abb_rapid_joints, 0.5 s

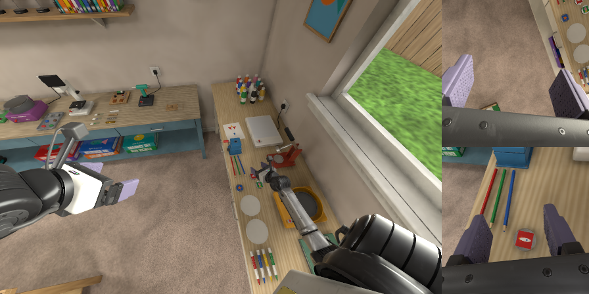R joints -20 9 25 101 -144 30 -23, 380 -464 131, 83 -16 -53, -20 -98 -1, 64. L joints 86 37 -67 119 -97 80 19, 478 62 590, 31 -45 -84, -88 -47 -7, 94. Torso joints 634. Base. Camera 215 -46 912, 44 -36 -82, -64 -77 0
T_ROB_R: MoveAbsJ [-19.9,8.8,25.0,100.6,-143.7,29.7,-23.3], vmax, fine, tool0;
T_ROB_R: g_MoveTo 64.0;
T_ROB_L: MoveAbsJ [85.8,37.4,-66.7,119.3,-97.0,79.8,18.7], vmax, fine, tool0;
T_ROB_L: g_MoveTo 94.0;
Set_torso [634.0];
Set_base [0.0,0.0,0.0];

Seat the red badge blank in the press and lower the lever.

T_ROB_R: MoveAbsJ [-16.0,3.5,25.7,87.9,-146.1,15.3,-26.1], vmax, fine, tool0;
Set_base [-0.1,0.1,0.0];
